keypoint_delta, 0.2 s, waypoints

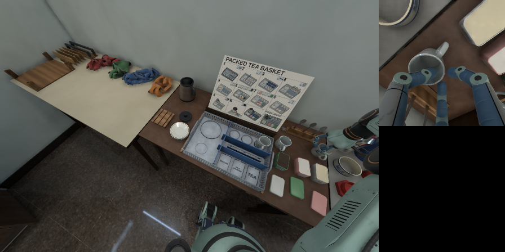R 697 632 260, 0 100 0, -100 0 9, 22, tips 0 -19 146, 17 10 147, -16 10 147. Base. Head 28 58. Camera 698, 0 85 53, 100 0 0

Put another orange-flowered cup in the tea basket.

R500513500500500500500500500t500499500i500500500m499500499
